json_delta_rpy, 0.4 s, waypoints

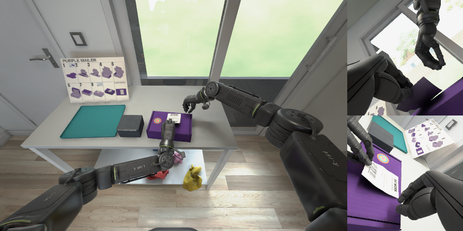R 656 -79 928, 4 8 -100, 48 87 9, 3, tips 13 31 105, 17 47 105, 4 47 106, -11 48 102, -23 49 91. L 582 3 914, 92 -10 -38, -37 4 -93, 0, tips 12 -33 104, 17 -42 106, 3 -42 105, -11 -38 102, -23 -40 92. Base. Head 0 45. Camera 136 -1 1417, 70 0 -71, 0 -100 0

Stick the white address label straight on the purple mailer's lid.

{"right": {"position": {"x": 7.1, "y": 35.7, "z": -11.5}, "thumb": {"thumb_x": 0.0, "thumb_y": -0.1, "thumb_z": 0.0}, "index": {"index_x": 0.0, "index_y": -0.1, "index_z": 0.0}, "middle": {"middle_x": 0.0, "middle_y": 0.2, "middle_z": 0.1}, "ring": {"ring_x": -0.1, "ring_y": 0.0, "ring_z": 0.2}, "little": {"little_x": -0.6, "little_y": 0.3, "little_z": -0.1}}, "left": {"position": {"x": -0.2, "y": -0.4, "z": 0.0}, "thumb": {"thumb_x": -0.7, "thumb_y": -8.9, "thumb_z": -3.0}, "index": {"index_x": -0.3, "index_y": 4.6, "index_z": -1.5}, "middle": {"middle_x": 0.2, "middle_y": 2.8, "middle_z": -1.7}, "ring": {"ring_x": 0.0, "ring_y": 0.1, "ring_z": 0.0}}, "base": {"forward": 0.1, "left": 0.0, "turn_left": 0.0}, "head": {"pan": 0.0, "tilt": -0.1}}
